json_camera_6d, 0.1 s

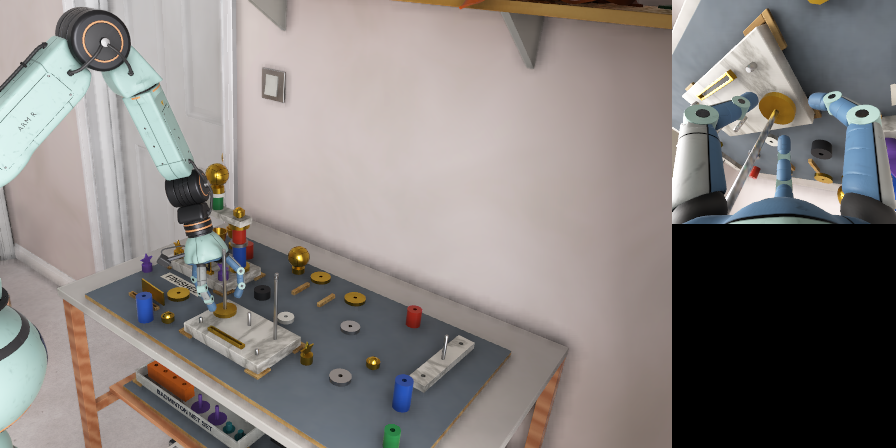R -260 163 1284, 22 95 20, 15 -24 96, 66, tips 0 -41 147, 35 20 146, -36 21 146. Base. Camera 754, 6 -91 -41
{"arm": {"position": [-0.260, 0.163, 1.284], "rotation": [-0.964, 0.181, 0.197, 0.151, -0.237, 0.960], "gripper": 0.066, "thumb": [0.000, -0.041, 0.147], "index": [0.035, 0.020, 0.146], "middle": [-0.036, 0.021, 0.146]}, "base": [0.000, 0.000, 0.000]}

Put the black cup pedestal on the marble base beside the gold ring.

{"arm": {"position": [-0.255, 0.121, 1.264], "rotation": [-0.965, 0.167, 0.202, 0.158, -0.240, 0.958], "gripper": 0.061, "thumb": [0.000, -0.037, 0.146], "index": [0.032, 0.018, 0.146], "middle": [-0.033, 0.019, 0.146]}, "base": [0.000, 0.000, 0.000]}
